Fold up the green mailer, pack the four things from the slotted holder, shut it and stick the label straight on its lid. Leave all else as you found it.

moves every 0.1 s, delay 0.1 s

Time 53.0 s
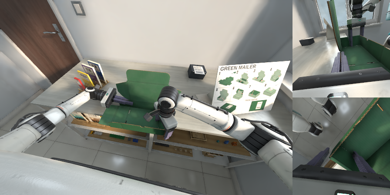C549 R523631307503600501461500592100e589575275 L481621344597517484484500401002e404583285 E511549

R508501502499482500500
R508501503499482500500
R507501504499483500500
R507501505500483500500
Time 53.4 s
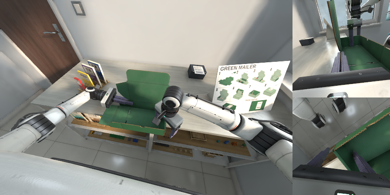C549 R527631308502600501437500577100e592573275 L481621344597517484484500401002e404583285 E511549

R507501505500482500500
R506501506499482500500
R505501507499482500500
R504501508499482500500
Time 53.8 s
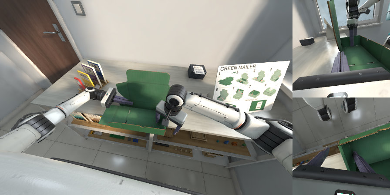C549 R529631310501600501418500557100e595571275 L481621344597517485484500401002e404583285 E511549

R504500509499482500500
R503500509500482500500e502491504
R503501508500483500500
R503501506499486500500
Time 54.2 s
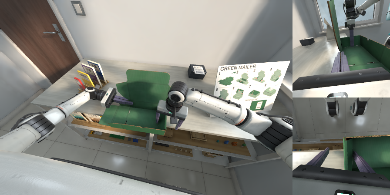C549 R531631314500600501405500531100e596568276 L481621344597517485485500401002e404583285 E511549

R502500505500490500500
R501500503500495500500
hold
hold
